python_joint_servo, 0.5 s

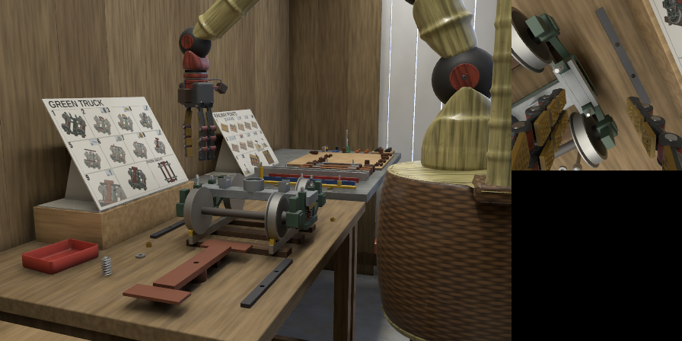R joints 2 22 27 78 0 52 -65, 676 -20 213, 1 0 -100, 89 -45 1, 69. Torso joints 259. Base. Camera 62 1103 364, 37 -92 -16, -93 -37 -1
arm.servo_j([0.032, 0.389, 0.471, 1.359, -0.002, 0.905, -1.129])
arm.gripper.move(0.069)
torso.move(0.259)
base.move(0.000, 0.000, 0.000)

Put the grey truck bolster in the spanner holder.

arm.servo_j([0.022, 0.145, 0.580, 1.654, 0.004, 0.760, -0.373])
arm.gripper.move(0.068)
